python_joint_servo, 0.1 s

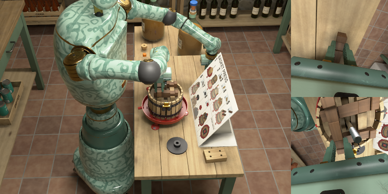R joints 109 9 -114 115 -108 77 -28, 336 -4 214, 0 0 -100, 95 31 0, 21. L joints 63 43 -79 55 99 -80 -37, 531 412 30, 0 1 -100, 95 32 0, 21. Torso joints 362. Base. Camera 650 -1197 1366, -22 68 -70, 96 30 -1
right.servo_j([1.904, 0.162, -1.990, 2.006, -1.887, 1.338, -0.484])
right.gripper.move(0.021)
left.servo_j([1.107, 0.758, -1.376, 0.956, 1.736, -1.391, -0.642])
left.gripper.move(0.021)
torso.move(0.362)
base.move(0.000, 0.000, 0.000)

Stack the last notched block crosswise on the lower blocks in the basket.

right.servo_j([1.903, 0.161, -1.990, 2.004, -1.887, 1.337, -0.485])
right.gripper.move(0.036)
left.servo_j([1.107, 0.757, -1.376, 0.955, 1.736, -1.390, -0.643])
left.gripper.move(0.000)
